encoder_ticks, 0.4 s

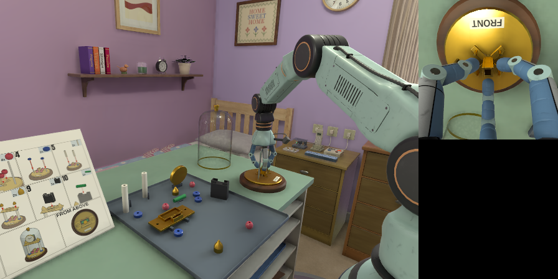R joints 34 54 65 -2 59 -104, 514 -365 923, -7 -3 -100, 32 94 -6, 28, tips 0 -22 146, 19 11 146, -19 11 146. Torso joints 316. Base. Camera 11 486 1298, 66 -70 -27, -72 -69 3
2429,2665,2790,2029,2721,870,28,0,-22,146,19,11,146,-19,11,146,316,0,0,2048

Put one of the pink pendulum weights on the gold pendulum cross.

2431,2623,2780,2030,2774,867,35,0,-25,146,22,13,146,-22,13,146,317,0,0,2048
